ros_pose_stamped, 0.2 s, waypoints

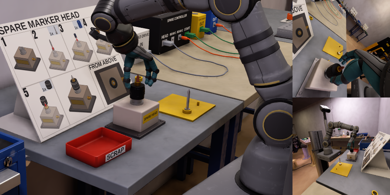R 456 -12 122, 0 0 -100, -26 -97 0, 51, tips 13 7 105, 20 72 106, 5 71 105. Base. Camera -309 904 536, 59 -73 -36, -77 -64 5
pose: {position: {x: 0.4560, y: -0.0119, z: 0.1219}, orientation: {x: 0.991, y: -0.131, z: 0.000, w: 0.000}}
gripper: {position: 0.0515}
thumb: {thumb_x: 0.0127, thumb_y: 0.0073, thumb_z: 0.1048}
index: {index_x: 0.0200, index_y: 0.0715, index_z: 0.1055}
middle: {middle_x: 0.0052, middle_y: 0.0712, middle_z: 0.1053}
base: {forward: 0.0000, left: 0.0000, turn_left: 0.000}

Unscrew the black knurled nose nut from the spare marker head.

pose: {position: {x: 0.4566, y: -0.0125, z: 0.1096}, orientation: {x: 0.991, y: -0.131, z: 0.001, w: 0.000}}
gripper: {position: 0.0516}
thumb: {thumb_x: 0.0128, thumb_y: 0.0070, thumb_z: 0.1048}
index: {index_x: 0.0199, index_y: 0.0717, index_z: 0.1055}
base: {forward: 0.0001, left: 0.0000, turn_left: 0.000}
